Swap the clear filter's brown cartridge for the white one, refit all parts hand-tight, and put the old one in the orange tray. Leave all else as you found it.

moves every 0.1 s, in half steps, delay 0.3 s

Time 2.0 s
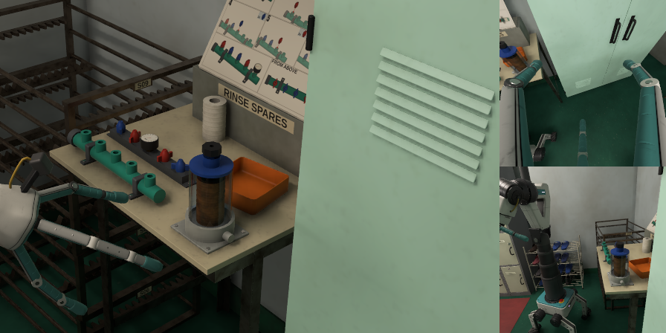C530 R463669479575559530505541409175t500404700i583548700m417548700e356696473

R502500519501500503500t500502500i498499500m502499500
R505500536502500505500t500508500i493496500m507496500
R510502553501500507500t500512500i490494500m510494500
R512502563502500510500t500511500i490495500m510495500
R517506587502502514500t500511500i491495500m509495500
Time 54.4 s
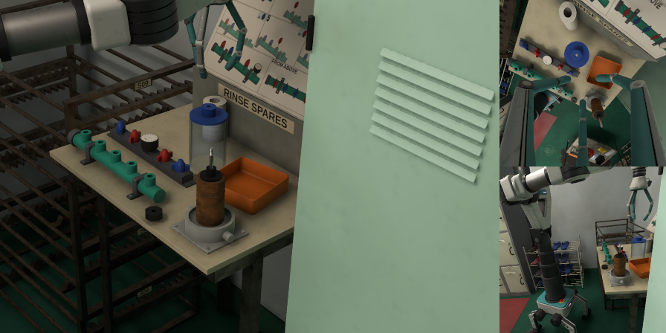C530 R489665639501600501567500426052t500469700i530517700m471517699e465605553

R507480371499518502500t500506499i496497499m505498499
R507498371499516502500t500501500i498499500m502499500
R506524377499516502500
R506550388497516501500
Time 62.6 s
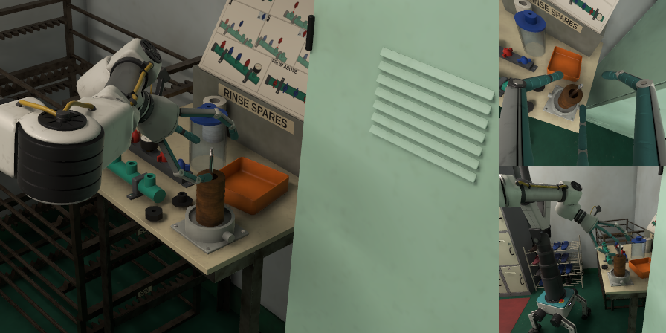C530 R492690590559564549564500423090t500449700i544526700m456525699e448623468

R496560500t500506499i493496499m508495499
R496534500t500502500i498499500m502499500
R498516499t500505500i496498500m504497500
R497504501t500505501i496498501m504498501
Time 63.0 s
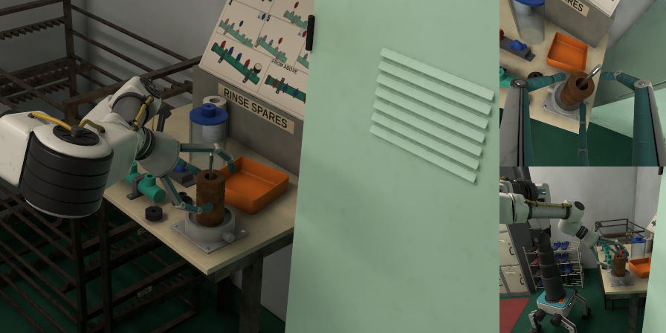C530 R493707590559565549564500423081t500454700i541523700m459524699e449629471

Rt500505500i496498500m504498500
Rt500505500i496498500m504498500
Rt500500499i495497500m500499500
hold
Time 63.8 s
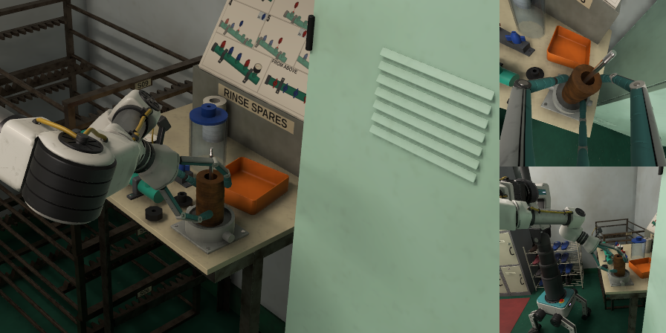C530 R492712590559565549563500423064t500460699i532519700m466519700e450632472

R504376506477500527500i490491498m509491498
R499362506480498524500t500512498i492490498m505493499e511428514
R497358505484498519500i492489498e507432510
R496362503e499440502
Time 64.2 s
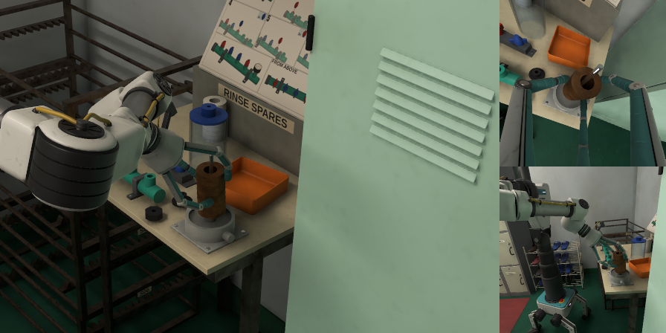C530 R493702590552574542563500423055t500464699i528519699m474517698e452623474

R496366503t500511498i493489497m505493498
R497382505
R501396512i493488497
R512418532500496500500
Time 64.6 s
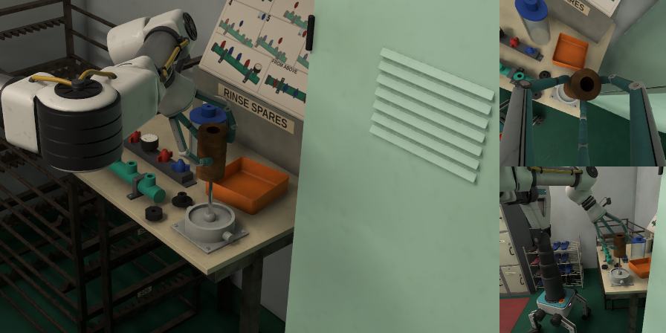C530 R493679590543583536564500423055t500463699i528518699m473517699e453612476

R524438558500492500500
R537466586500484500500i493489498m503494499
R546490605500480500500e539492582
R549518613500476500500
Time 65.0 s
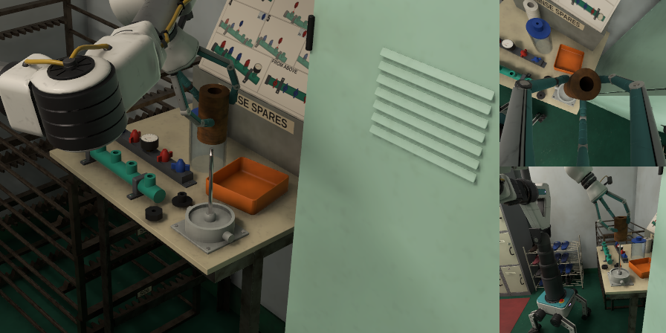C530 R493664591543583536564500423055t500463699i529517699m474516698e454607477

R550538611501476498500
R547558603501476498500i493488497
R542576595501476498500
R537592581501476498500
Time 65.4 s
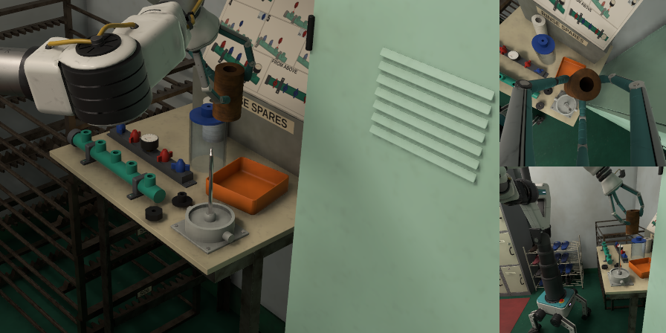C530 R501661608538583540572500431055t500463699i529517699m473515698e461605491

R531602570501474498500
R524612553503476499500
R516616541503478499500
R510612527503482499500
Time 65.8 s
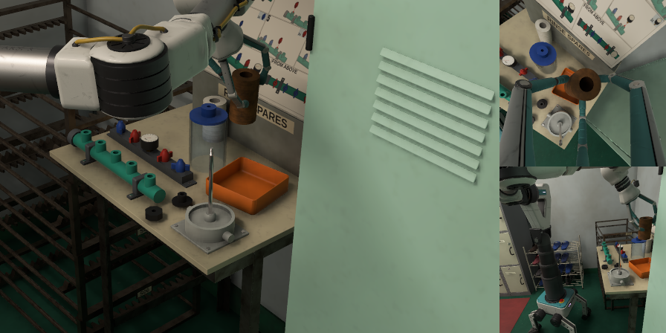C530 R509673625532584545582500442055t500463699i530516699m473515698e466612506

R506598516501486498500m502496499
R501580507
R499560502e497528505
R498536499
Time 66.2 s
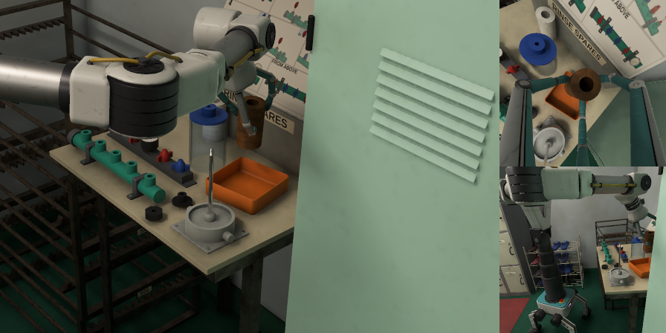C530 R512693633525583549589501454055t500463699i530516699m473515698e468624512

hold
hold
hold
R495516502495500497500
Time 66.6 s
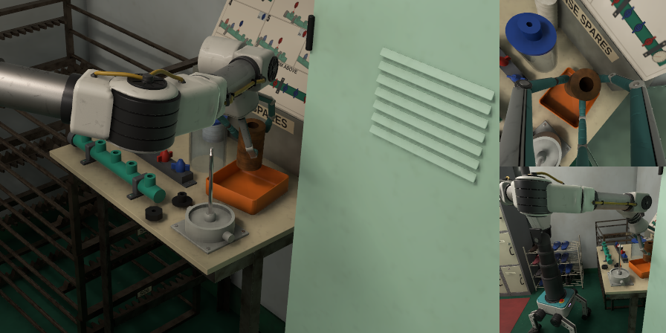C530 R513705634524583550590500457055t500463699i530516699m473515698e468630514

R494534499489500495500
R493550501487500494500
R496550500i491489498m501496500
R496540500495500497500
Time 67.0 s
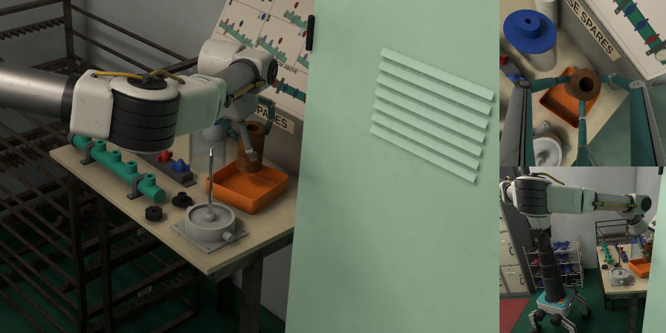C530 R513706634524583550590500457055t500463699i530516699m473515698e468630514

R498528499t500509499i493492499m501497500
R497516501t500503500i498497500m501500500
R497510501t500499500i501500500m501501500
Rt500498500i501501500m500501500
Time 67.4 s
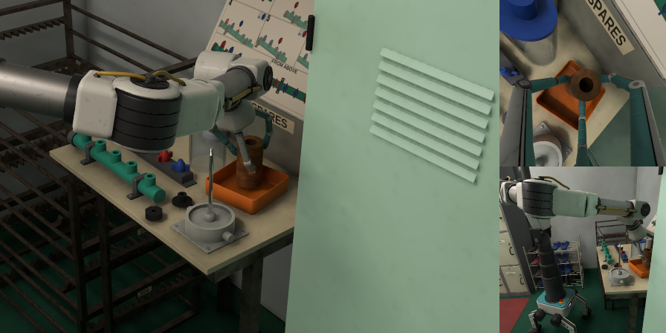C530 R513715633526585545590495457055t500463699i530516699m472514699e468632518

Ri501501499m498501499
Rt500498500i502501500
Rt500495500i505503500m493504500
Rt500489500i510506500m487508501
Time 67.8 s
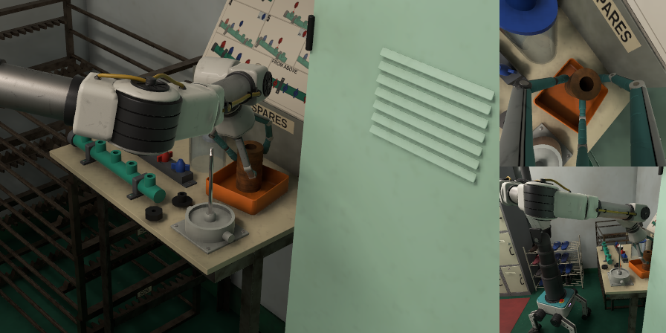C530 R513718633526586545590495457058t500461699i532517699m473515699e468633518

Rt500489500i511507500m486509501
Rt500494500m491506501
Rt500498500
R497494501
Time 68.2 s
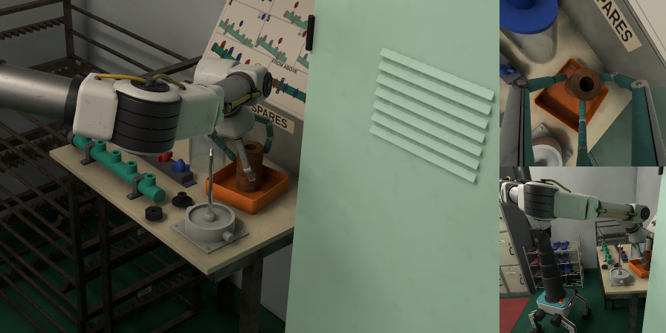C530 R513718633526586545590495457072t500455699i537521699m465519699e468634518

R497472501
R497442501
R496408503501502498500
R493386506
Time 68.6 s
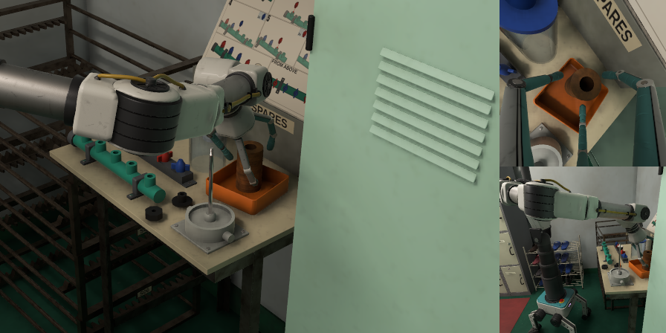C530 R513718633526586545590495457089t500449699i544525699m456525700e468633518

R485378524506510496500
R474384545510518493500
R460398572514526489500
R452412593518532486500e504446566
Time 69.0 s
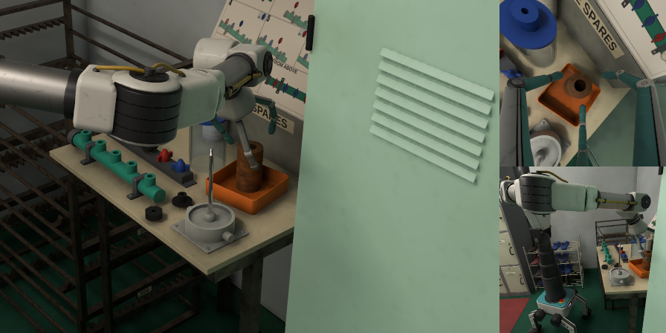C530 R513705634527585545590494456089t500449699i544525699m456525700e468628517

R446428607518536484500
R442442614521536483500
R440458620521538483500
R438472623521538483500
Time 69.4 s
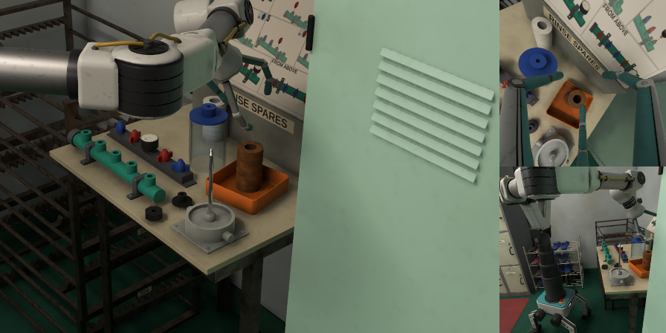C530 R508687644537580547583493445090t500449699i544525699m456525700e469618522

R438488628521538483500
R438506628521538483500
R441534618521536483500
R447558605518534484500
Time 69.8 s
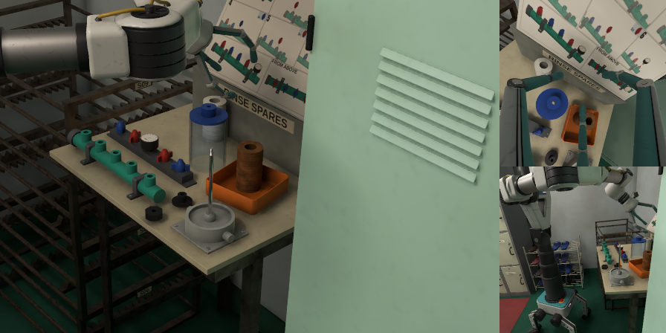C530 R500678664555570545568494427090t500449699i545525699m456525700e468614543

R459580578515528487500
R472588551511522490500e446552587
R486580525508512493500e463532556
R494566508e477518531
